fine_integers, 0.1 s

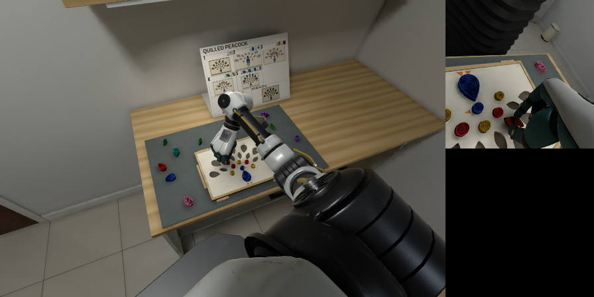R 381 -356 40, 0 0 -100, -30 95 0, 5, tips 15 31 124, 16 58 126, 7 44 69, -10 41 61, -22 40 55. Base. Head -40 52. Camera 56 -54 700, 45 -40 -80, -65 -76 1
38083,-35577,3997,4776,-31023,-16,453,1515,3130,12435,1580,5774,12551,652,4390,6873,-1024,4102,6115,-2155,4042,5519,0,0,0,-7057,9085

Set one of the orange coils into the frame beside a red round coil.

38008,-35545,3629,4722,-31086,80,0,1535,3529,12349,1607,5443,12432,645,4379,6878,-1042,4124,6106,-2115,4038,5501,-3,2,-1,-7054,9085
